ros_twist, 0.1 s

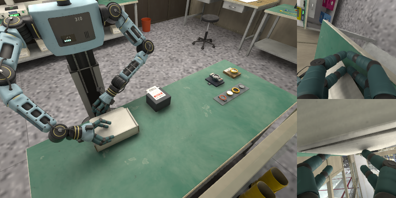R 548 -38 88, 9 86 -50, -96 20 18, 60, tips 19 -39 131, 19 38 131, -19 38 131, -19 -38 131. L 359 -50 52, 13 -79 -60, -41 51 -76, 0, tips 18 6 130, 19 -7 130, -19 -7 130, -19 8 131. Base. Camera 1033 -84 752, -62 35 -70, 51 86 -1

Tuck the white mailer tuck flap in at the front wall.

right_twist: {linear: {x: 0.019, y: 0.008, z: 0.012}, angular: {x: 0.06, y: 0.54, z: -0.33}}
right_gripper: {position: 0.059}
right_thumb: {thumb_x: 0.000, thumb_y: 0.000, thumb_z: 0.000}
right_index: {index_x: 0.000, index_y: 0.000, index_z: 0.000}
right_middle: {middle_x: 0.000, middle_y: 0.000, middle_z: 0.000}
right_ring: {ring_x: 0.000, ring_y: 0.000, ring_z: 0.000}
left_twist: {linear: {x: 0.014, y: 0.006, z: 0.021}, angular: {x: 0.07, y: -0.53, z: -0.19}}
left_gripper: {position: 0.000}
left_thumb: {thumb_x: 0.000, thumb_y: 0.000, thumb_z: 0.000}
left_index: {index_x: 0.000, index_y: 0.000, index_z: 0.000}
left_middle: {middle_x: 0.000, middle_y: 0.000, middle_z: 0.000}
left_ring: {ring_x: 0.000, ring_y: 0.000, ring_z: 0.000}
cmd_vel: {linear: {x: 0.000, y: 0.000}, angular: {z: 0.00}}
